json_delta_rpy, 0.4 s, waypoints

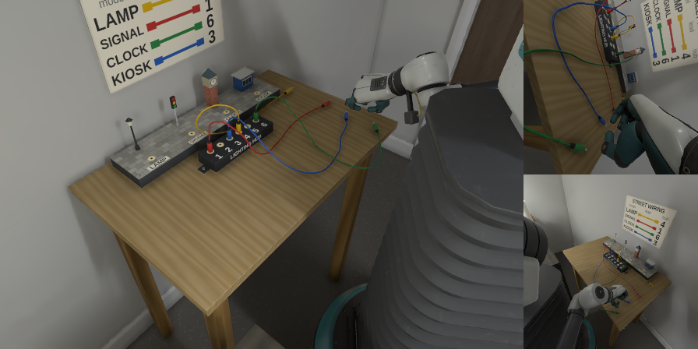R 215 -370 56, -1 -52 -86, 100 -8 4, 6, tips 17 32 106, 18 62 108, 6 43 74, -10 40 66, -21 39 60. Base. Camera 362 514 633, 11 -72 -69, -99 -14 -1

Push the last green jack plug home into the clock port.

{"arm": {"position": {"x": -36.0, "y": 15.8, "z": -17.8}, "rotation": {"roll": -8.3, "pitch": 2.9, "yaw": 11.8}, "thumb": {"thumb_x": -0.1, "thumb_y": -0.2, "thumb_z": 0.2}, "index": {"index_x": -0.1, "index_y": 0.7, "index_z": -0.6}, "middle": {"middle_x": -0.1, "middle_y": 0.2, "middle_z": -0.7}, "ring": {"ring_x": -0.1, "ring_y": 0.3, "ring_z": -0.5}, "little": {"little_x": 0.4, "little_y": 0.5, "little_z": -0.4}}, "base": {"forward": 0.0, "left": 0.1, "turn_left": 0.0}}
